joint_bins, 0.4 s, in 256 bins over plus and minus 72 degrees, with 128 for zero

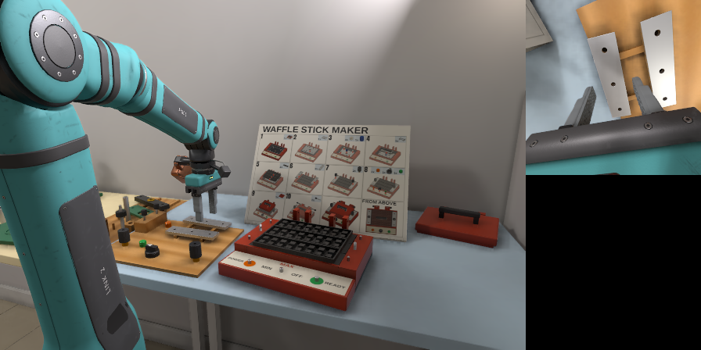R joints 2 -13 124 0 69 -75, 501 -17 41, 0 -1 -100, -96 29 0, 57. Camera -349 -310 368, 96 14 -24, 14 -99 -2

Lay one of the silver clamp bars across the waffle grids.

128 128 129 128 127 128 133
